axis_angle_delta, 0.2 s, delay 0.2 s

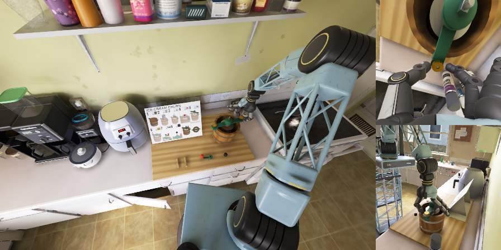R 750 -100 218, 4 2 -100, 76 65 4, 34, tips 0 -30 176, 30 125 157, 0 28 178, -30 124 157. Camera 13 213 1027, 60 8 -80, 13 -99 0

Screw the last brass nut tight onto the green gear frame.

position: 0.0 -0.1 0.0; rotation: -0.01 0.01 1.00 33.7; thumb: 0.0 0.0 0.0; index: 0.0 -0.1 0.0; middle: 0.0 0.0 0.0; ring: 0.0 0.0 0.0
